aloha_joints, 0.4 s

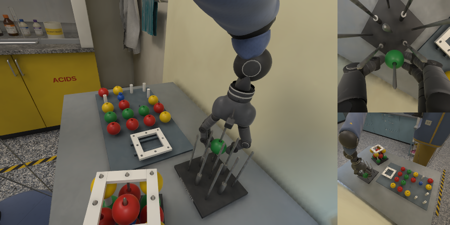R joints 109 29 -127 74 -68 23 5, 938 -309 104, 0 0 -100, -62 78 0, 43, tips 0 -33 176, 15 32 178, -15 32 178. Torso joints 689. Base. Camera 628 -567 471, 34 74 -59, 93 -35 9
[1.909, 0.511, -2.214, 1.295, -1.190, 0.399, 0.094, 0.28, 0.000, -0.033, 0.176, 0.015, 0.032, 0.178, -0.015, 0.032, 0.178, 0.689, 0.000, 0.000, 0.000]

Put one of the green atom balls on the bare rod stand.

[1.878, 0.518, -2.196, 1.295, -1.183, 0.370, 0.093, 0.18, 0.000, -0.025, 0.174, 0.015, 0.025, 0.177, -0.015, 0.025, 0.176, 0.689, 0.000, 0.000, 0.000]
